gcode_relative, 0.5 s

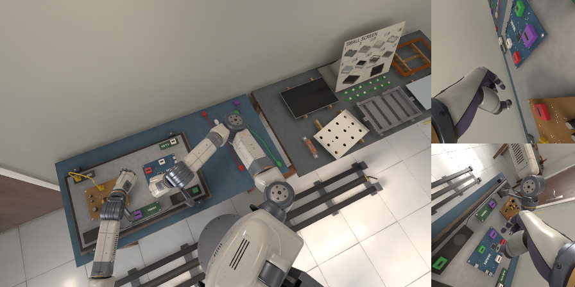R 449 -12 197, 18 -21 -96, 41 90 -12, 16, tips 15 25 124, 15 69 125, 6 44 74, -10 40 66, -21 39 60. L 654 55 111, 75 -9 -65, 12 99 -1, 17, tips 16 -25 125, 15 -69 125, 6 -44 74, -10 -40 66, -22 -39 60. Base. Camera 207 24 1166, 19 -31 -93, -80 -60 4

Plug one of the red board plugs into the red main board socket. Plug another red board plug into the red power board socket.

T1 G91 G1 X0.0 Y0.0 Z0.0 A0.0 B0.0 C0.0 S16.0
T2 G91 G1 X0.0 Y0.0 Z0.0 A0.0 B0.0 C0.0 S16.2
M100 (base) -47.6 -87.4 -11.5
